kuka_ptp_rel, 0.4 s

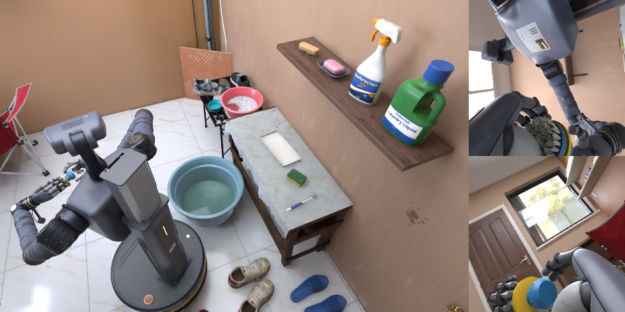R joints 69 50 -121 105 76 60 51, 461 -66 722, 5 100 2, 87 -5 49, 56, tips 15 11 124, 23 83 126, 6 83 125, -10 40 66, -22 39 59. L joints 39 14 -40 60 -37 103 34, 460 -7 716, -11 -99 -5, 78 -5 -62, 54, tips 16 -12 125, 21 -80 125, 4 -83 125, -13 -79 121, -27 -78 110. Torso joints 451. Base. Camera -660 338 1847, 29 -59 -76, -90 -43 -1

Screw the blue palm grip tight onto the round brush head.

R: PTP_REL {A1 -2.77, A2 -5.82, A3 2.56, A4 -13.12, A5 -14.93, A6 15.09, A7 -11.55}
R: GRIP(56.4)
L: PTP_REL {A1 -12.53, A2 4.47, A3 0.21, A4 12.44, A5 16.37, A6 -24.06, A7 32.87}
L: GRIP(40.0)
L: SET_thumb({thumb_x -1.2, thumb_y -0.7, thumb_z 0.0})
L: SET_ring({ring_x 1.5, ring_y -0.5, ring_z 0.5})
SET_torso({t1 -1.3})
